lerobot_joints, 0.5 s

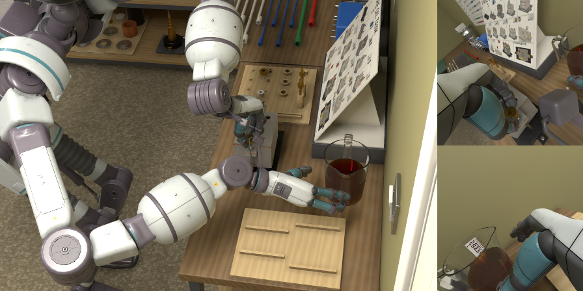R joints 82 56 -57 108 18 -46 129, 878 -230 942, 58 65 -49, 75 -67 0, 116, tips 22 -11 153, 30 126 155, 6 126 154. L joints 145 -1 -110 92 96 -104 152, 668 -145 1008, 2 2 -100, -40 -91 -3, 18, tips 22 -39 153, 33 -78 155, 9 -76 154. Torso joints 379. Base. Camera 934 -1411 2238, -19 69 -70, 98 20 -7
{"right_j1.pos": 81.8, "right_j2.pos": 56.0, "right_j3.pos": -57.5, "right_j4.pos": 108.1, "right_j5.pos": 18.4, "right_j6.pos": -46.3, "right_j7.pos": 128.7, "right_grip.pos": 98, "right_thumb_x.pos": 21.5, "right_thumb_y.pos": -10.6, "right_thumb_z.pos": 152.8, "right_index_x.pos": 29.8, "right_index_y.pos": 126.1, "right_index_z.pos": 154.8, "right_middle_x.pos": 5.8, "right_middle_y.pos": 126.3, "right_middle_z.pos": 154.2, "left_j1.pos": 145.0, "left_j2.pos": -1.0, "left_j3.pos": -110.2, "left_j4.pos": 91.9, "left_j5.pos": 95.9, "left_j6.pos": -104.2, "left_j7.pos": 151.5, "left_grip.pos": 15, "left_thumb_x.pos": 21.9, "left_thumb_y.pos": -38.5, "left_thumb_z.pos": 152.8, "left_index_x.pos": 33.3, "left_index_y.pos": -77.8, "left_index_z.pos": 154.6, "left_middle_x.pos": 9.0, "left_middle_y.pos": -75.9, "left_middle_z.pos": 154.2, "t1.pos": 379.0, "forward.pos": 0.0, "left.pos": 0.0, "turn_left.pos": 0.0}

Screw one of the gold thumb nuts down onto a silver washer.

{"right_j1.pos": 81.7, "right_j2.pos": 55.9, "right_j3.pos": -57.5, "right_j4.pos": 108.0, "right_j5.pos": 18.3, "right_j6.pos": -46.2, "right_j7.pos": 128.7, "right_grip.pos": 98, "right_thumb_x.pos": 21.4, "right_thumb_y.pos": -10.4, "right_thumb_z.pos": 152.9, "right_index_x.pos": 29.8, "right_index_y.pos": 126.6, "right_index_z.pos": 154.6, "right_middle_x.pos": 5.8, "right_middle_y.pos": 126.7, "right_middle_z.pos": 154.3, "left_j1.pos": 144.9, "left_j2.pos": -0.9, "left_j3.pos": -110.5, "left_j4.pos": 92.2, "left_j5.pos": 95.9, "left_j6.pos": -103.7, "left_j7.pos": 152.1, "left_grip.pos": 3, "left_thumb_x.pos": 22.0, "left_thumb_y.pos": -51.4, "left_thumb_z.pos": 149.6, "left_index_x.pos": 32.1, "left_index_y.pos": -70.7, "left_index_z.pos": 152.5, "left_middle_x.pos": 8.8, "left_middle_y.pos": -69.0, "left_middle_z.pos": 151.4, "t1.pos": 380.4, "forward.pos": 0.0, "left.pos": 0.2, "turn_left.pos": 0.0}
